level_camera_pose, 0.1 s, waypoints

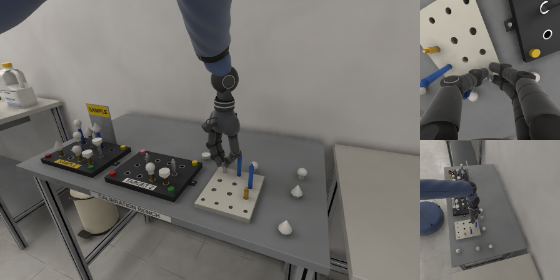R 36 394 631, -1 100 1, -65 -1 76, 2, tips 0 -14 177, 15 6 176, -15 13 179. Base. Camera 462, -1 45 89, 100 2 0
R509598408499600501435499576002t500500500i500500500m500500500 B500500500

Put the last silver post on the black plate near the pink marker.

R505589409500600501435499576000t500507497i500499500m500490496
